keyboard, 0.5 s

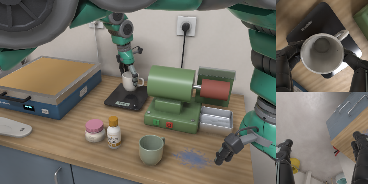R 206 347 295, 0 100 0, -42 0 91, 126, tips 0 -75 146, 12 74 147, -12 74 147. L -33 463 970, 15 98 9, 47 1 -88, 65, tips 0 42 145, 12 -39 147, -12 -40 147. Camera 550, 0 48 88, 100 0 0

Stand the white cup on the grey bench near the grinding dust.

L> r22 x15
